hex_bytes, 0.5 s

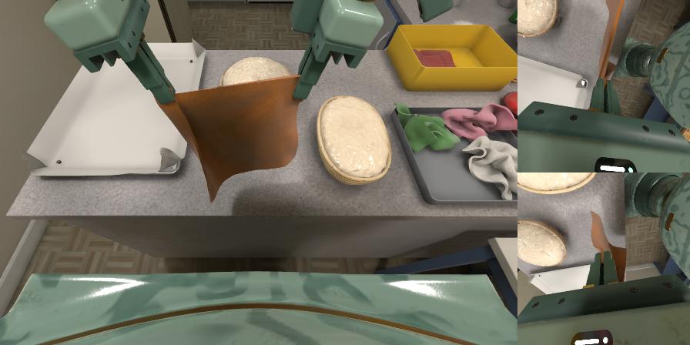R 62 213 265, -21 98 0, 4 0 -100, 3. L -129 203 244, 21 98 0, 12 -3 -99, 3. Base. Head 0 60. Camera 498, 0 87 50, 100 0 0

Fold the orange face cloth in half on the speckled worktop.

800800800800800800FF2800800800800800800F26800800800800800
